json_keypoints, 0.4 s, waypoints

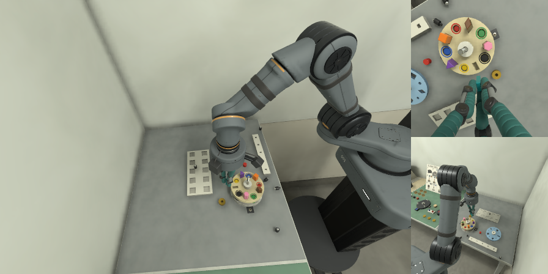R 557 0 94, 1 0 -100, -30 96 0, 10. Base. Camera 597 338 711, 3 -67 -74, -100 5 -9
{"arm": {"points": [555.8, -0.2, 214.0, 561.4, -14.9, 94.1, 552.4, 14.2, 94.0]}, "base": [0.0, 0.0, 0.000]}

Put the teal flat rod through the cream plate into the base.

{"arm": {"points": [532.1, 3.3, 207.5, 539.5, -9.0, 87.6, 526.1, 14.4, 87.4]}, "base": [0.0, 0.1, 0.000]}
